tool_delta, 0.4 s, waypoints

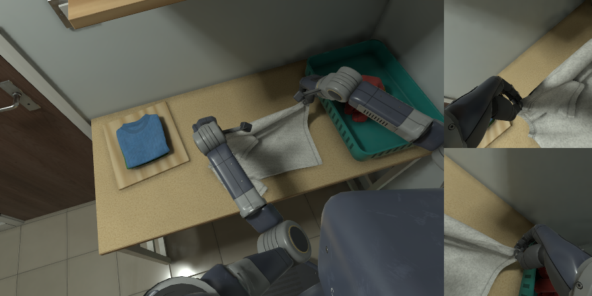R 213 764 559, 0 100 -1, -26 1 97, 0, tips 14 48 121, 17 59 126, 4 56 124, -12 51 122, -28 54 109. L -95 783 440, 0 100 0, 25 0 -97, 0, tips 16 -47 121, 18 -62 126, 4 -58 125, -12 -53 121, -28 -55 110. Base. Camera 1687, -8 88 46, 100 9 0

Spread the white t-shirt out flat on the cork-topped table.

R499529535500500500500t505523487i502478491m501492496l500500500 L500473534500500500500t503476486i502522491m501511495r500500500l500500500 B500500500
